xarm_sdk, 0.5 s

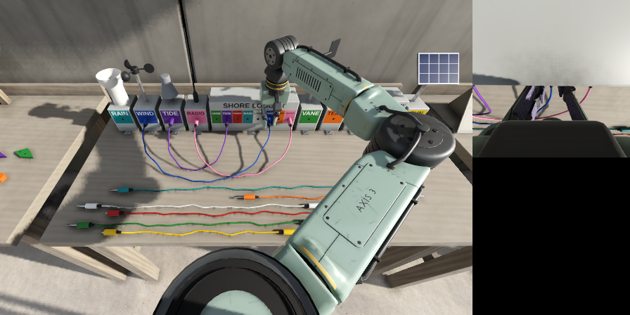R 807 -118 72, 8 0 -100, 1 -100 0, 20. Base. Head 0 50. Camera 233 0 563, 64 0 -77, 0 -100 0
arm.set_servo_cartesian([807.0, -117.8, 72.3, -180.0, -4.5, 0.4])
arm.set_gripper_position(143)
base.move(0.0, 0.0, 0.0)
head.move(-0.1, 50.4)

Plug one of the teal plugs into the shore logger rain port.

arm.set_servo_cartesian([795.3, -120.3, 89.5, -180.0, -4.6, -0.3])
arm.set_gripper_position(181)
base.move(-0.3, 0.0, 0.0)
